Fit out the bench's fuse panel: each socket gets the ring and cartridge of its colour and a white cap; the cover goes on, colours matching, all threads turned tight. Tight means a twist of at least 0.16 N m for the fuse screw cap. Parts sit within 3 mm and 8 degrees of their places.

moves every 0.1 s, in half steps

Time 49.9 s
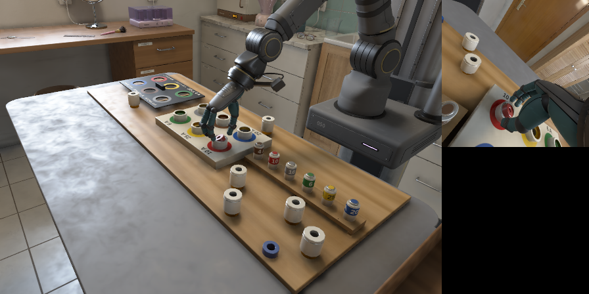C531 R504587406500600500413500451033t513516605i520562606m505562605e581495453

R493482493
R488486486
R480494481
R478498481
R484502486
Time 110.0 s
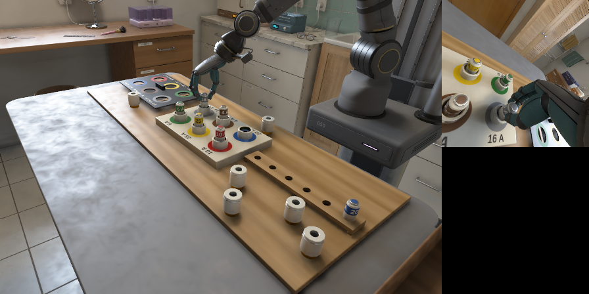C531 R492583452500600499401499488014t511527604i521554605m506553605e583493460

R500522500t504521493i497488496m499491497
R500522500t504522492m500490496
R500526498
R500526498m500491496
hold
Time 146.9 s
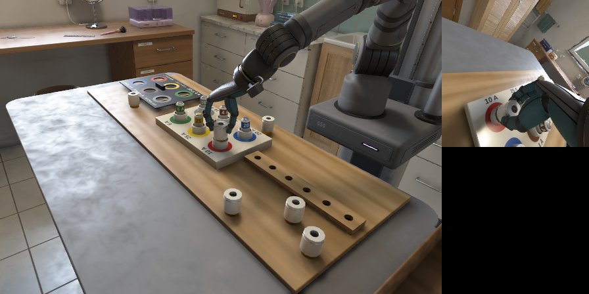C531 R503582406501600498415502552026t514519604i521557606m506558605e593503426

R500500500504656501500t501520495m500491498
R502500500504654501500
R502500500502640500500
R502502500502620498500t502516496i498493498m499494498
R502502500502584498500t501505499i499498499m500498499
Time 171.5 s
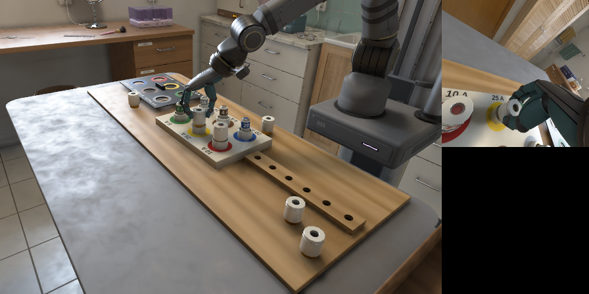C531 R490582422502600498401502510026t513521604i521559605m505560604e584499437

R498498500504644502500
R498498500504652502500
R500498498506650501500
R500500498504636501500
R502500498504610499500t501512497i499494499m500496499
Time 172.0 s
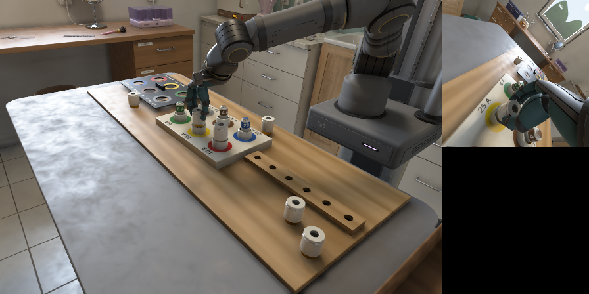C531 R490582422500600499450501587026t513520604i521558605m505559604e581519417

R502500500504574499500t501502500i500499500m500499500
R502500500502542498500t501499500i500501500m500501500
Rt501499500i500502500
R502500500500494500500t501498500i500502500m500502500
R500500500500462500500t501498500i500503500m500502500
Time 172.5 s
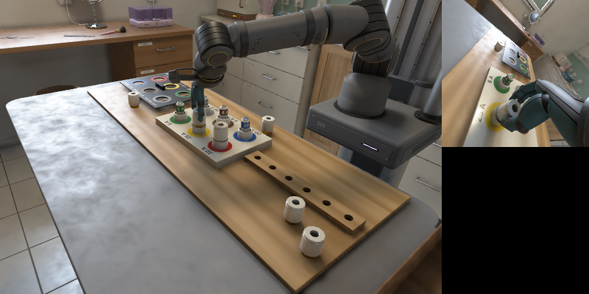C531 R490582422500600500480500598030t513517604i521560605m505561605e573527417

R500498500500426500500t501492500i500507500m500507500
R500498500500390500500t500493500i499507500
R500498500500366500500t499495500
R502500500502352500500
R502502500500350500500
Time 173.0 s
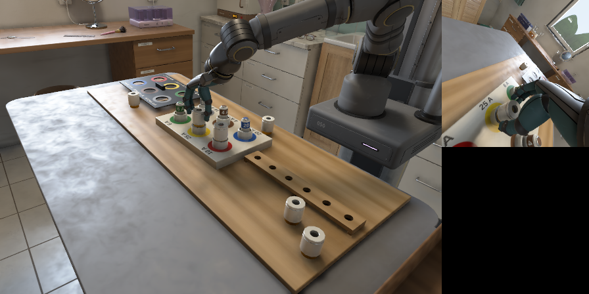C531 R490582423501600499424501565044t513510605i520568605m505568605e585512421

R502502500500358502500
R502500500500368502500
R500496498499378504500
R498492500499384504500e457466634
R496490499498388504500e452486623
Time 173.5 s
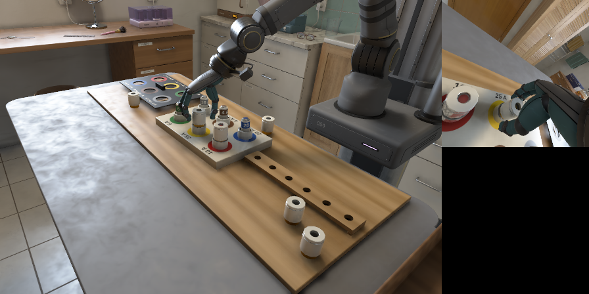C531 R491584422502600501400502490045t513510605i520568605m505568605e581497445

R494490501498380504500
R494490499496366501500
R494490499494354501500
R494490499494346501500
R494492501492344501500
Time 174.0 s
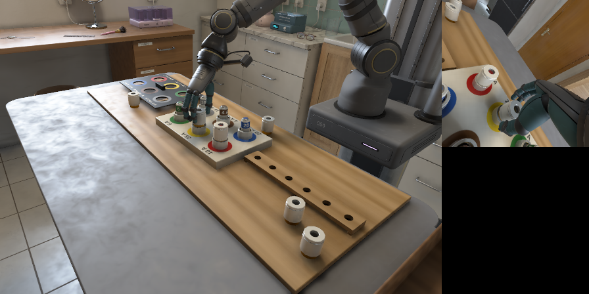C531 R491583422500600503450502414045t513510605i520568605m505568605e569501463

R496496503494344499500t500503500i500498500m500499500
R497498506496356498500t500507500i500495500m500496500
R499500506498376498500
R501502506498412498500t500505500i500495500m500496500
Rt500504500i500495500m500496500
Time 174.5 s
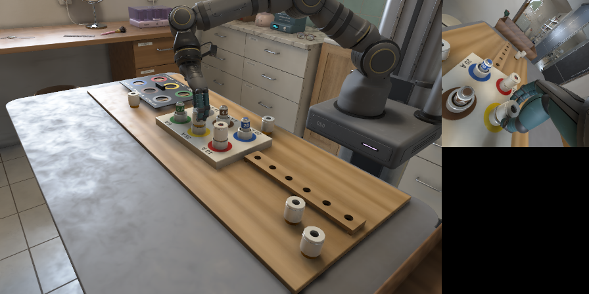C531 R490582422500600500537500407034t513516605i520563605m505564605e552521464

R502500502500478500500t500499500i500495500m500496500
Ri500495500m500496500
R500500500i500501500m500496501
Ri500501500m500496501
R500500502500502500500t500501500i500499500m501500500
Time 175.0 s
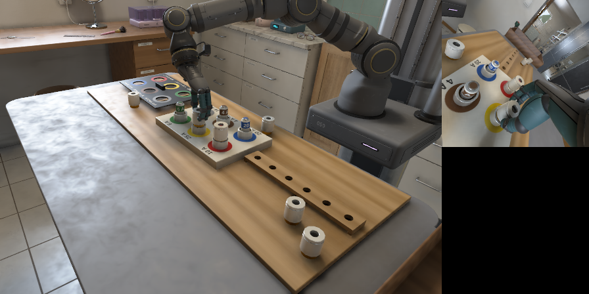C531 R490582422500600500546500411031t513515605i520560605m505559606e550524463

R500500500500524500500t500508499i499495500m500498499
R500500500500554500500t501515497i499492498m500494497
R500500500500592500500t501515497i499492498
R500498500500622500500i499492498m500493498
R500498500500642500500
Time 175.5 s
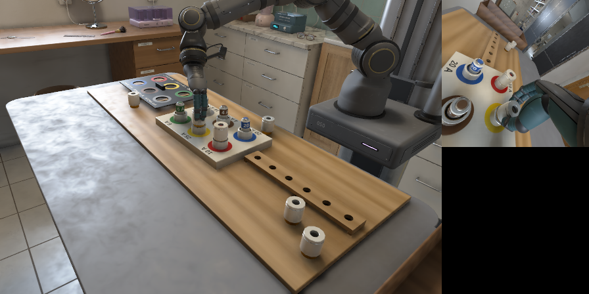C531 R490582422500600500501500400027t512518604i520557605m506558605e557513467

R500500502500652500500
R500500502500656500500t502516496m499493498
R499502504500654500500t502518495i499492498m499492497
R499502504500644500500t503520495i499491498m499491497
R500502502500630502500t503519495
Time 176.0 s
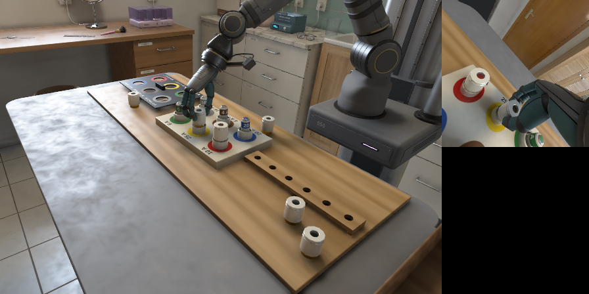C531 R490582422501600501417502445026t512519604i521558605m505559605e574498459

R500502502500618502500i498489497m500490497
R500502500500614502500t502517495
R500502500502614502500
R500500502504620501500e551564341
R500500500504632501500
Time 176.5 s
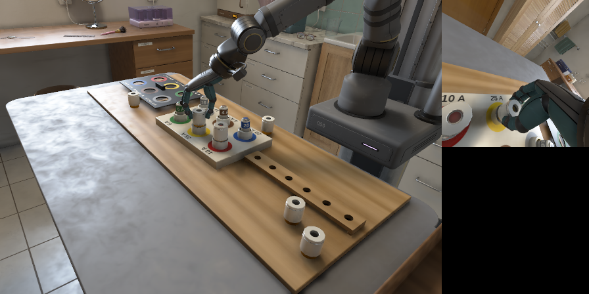C531 R490583422502600498401502510026t513519604i520558605m505559605e584500436

R500498500506644501500
R500498498506652503500
R502500498506648501500
R502500498506634501500
R504500499504608501500t501512498i499494499m500495499
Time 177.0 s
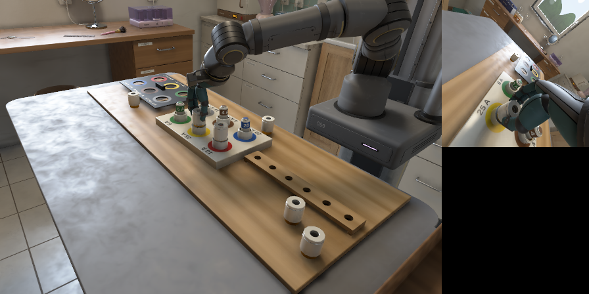C531 R490582423500600499458501591026t513518604i520557605m505558605e581522415

R504500499502574500500t501502500i500499500m500499500
Rt501499500i500501500m500500499
R502502500t501498500i500501500m500501500
R500502500500494498500t500498500i500501500m500501500
R500500500500462498500t500497500i500502500m500502500
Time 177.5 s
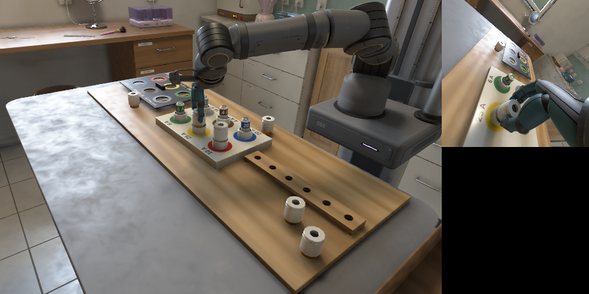C531 R490583422500600500479500598031t513516604i520560606m505560605e574528416

R500498500500426500500t500493500i499508500m500508500
R500498500500390500500t500495500i499509499m500508499
R502498502500366500500i500506500m500506500
R502500502500352500500i500502500m500502500
R502502500500350500500
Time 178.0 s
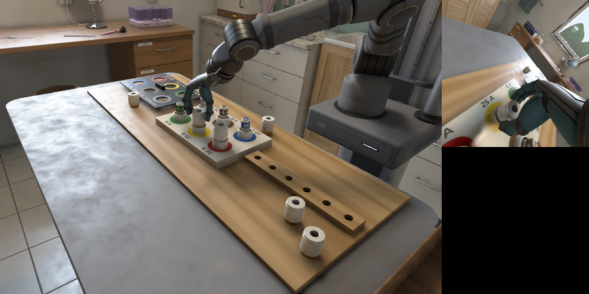C531 R490582423501600500418501557045t513511604i520568605m505568605e586514419

R502502500500358502500
R500502498500368502500
R500496498499376504500
R498492500498382504500e452460641
R496488501498384504500e449482631
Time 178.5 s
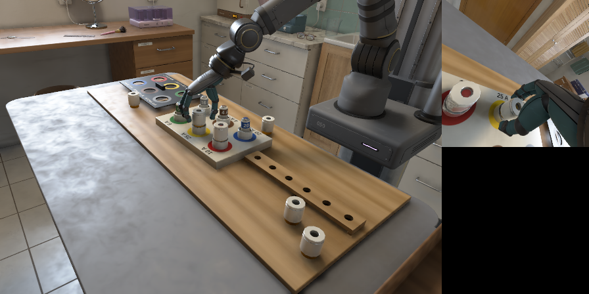C531 R491584422502600501403502475045t513511604i520568606m505568605e581498444

R494488501498376504500
R494490499496364503500
R494490499494352501500
R494490499494346501500
R494492501494344499500
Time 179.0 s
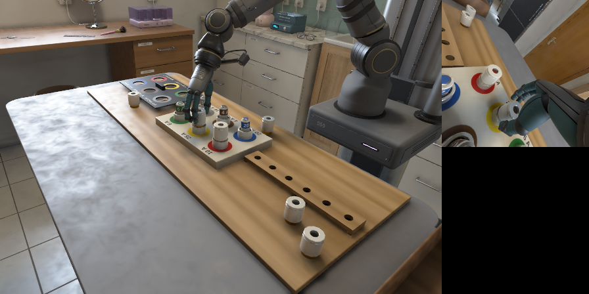C531 R490583422500600502461502408045t513511604i520568606m505568605e569502462

R496496501494344499500t499503500i500498500m500498500
R497500506496358498500t499506500i500495500m500495500
R499502506498378500500
R501502506498416500500t500505500i500495500m500495500
Rt500504500i500495500m500495500
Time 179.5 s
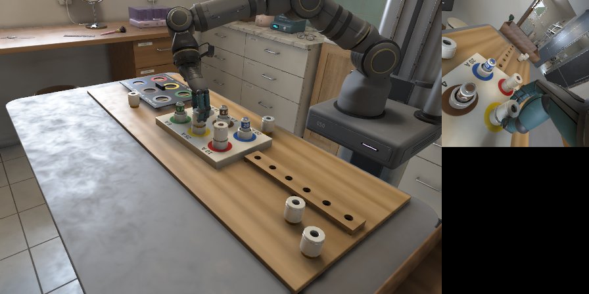C531 R490582422499600500541500409033t512516604i520563606m505563605e552521463

R502500502500480498500t500504500i500494500m500495500
Rt500504500i500494500m500495500
Rt501500500i500499500m500499500
Rt501507499i500497499m500498499
Rt501515497i499493498m500495498
R500500502500504500500t501520495i499490497m500492497
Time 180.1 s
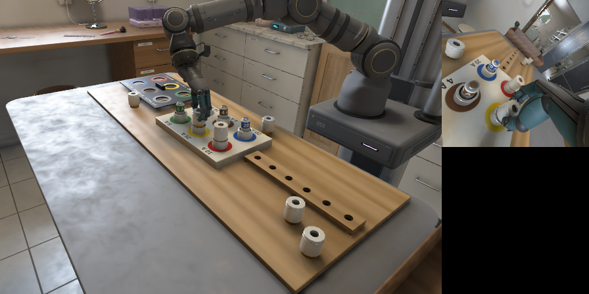C531 R490582422500600500546500411027t513519605i520559605m505559605e550524462

R500500500500528500500
R500500500500558500500t502519494i499489497m500490497
R500498498500596500500
R500498498500624500500
R500500500500642500500i498490498
